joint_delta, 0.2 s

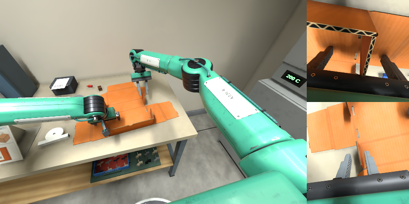R joints 92 4 -105 36 -62 109 -150, 695 -95 70, -51 -2 -86, -4 100 0, 30. L joints 96 35 -110 116 -119 72 -88, 576 122 18, 42 2 -91, -5 100 0, 109. Torso joints 482. Base. Camera 135 -19 528, 71 -17 -69, -23 -97 0

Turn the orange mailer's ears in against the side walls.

R485495496491490489494500 L487498485509458497520501 T499 B500500500
